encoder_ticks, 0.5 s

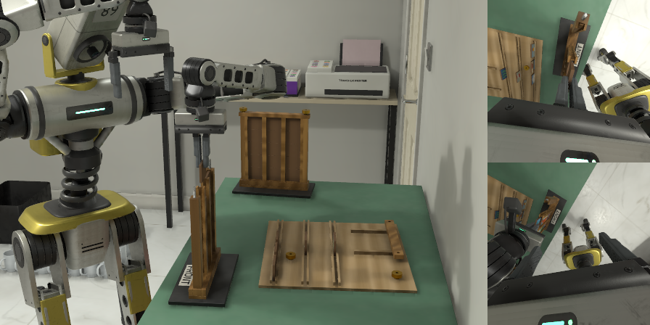R joints 142 6 -100 77 -39 99 -109, 340 31 489, 0 0 -100, 0 -100 0, 110. L joints 100 48 -79 120 -75 102 33, 352 164 303, 0 0 -100, -67 -74 0, 5. Torso joints 471. Base. Camera 1604 -609 762, -78 55 -30, 58 81 -1
3668,2112,913,2923,1610,3171,805,110,3185,2590,1149,3418,1199,3213,2422,5,471,0,0,2048

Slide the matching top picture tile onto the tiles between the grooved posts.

3668,2113,913,2924,1610,3171,805,110,3165,2596,1140,3435,1174,3192,2426,7,471,0,0,2048
